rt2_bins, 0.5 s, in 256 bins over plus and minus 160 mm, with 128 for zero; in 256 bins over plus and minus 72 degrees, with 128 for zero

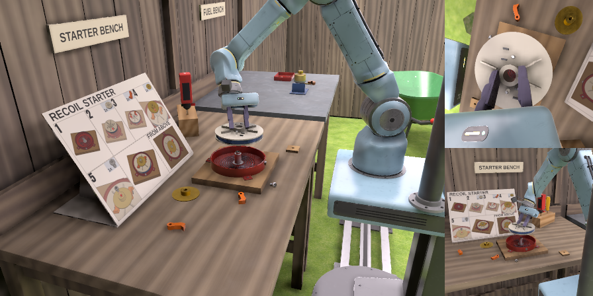R 460 201 996, -27 52 -81, 89 46 0, 32. Base. Camera 143 1108 1351, 33 -85 -41, -94 -35 -3

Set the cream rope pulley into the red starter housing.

0 130 130 101 128 129 120 255 128 128 128
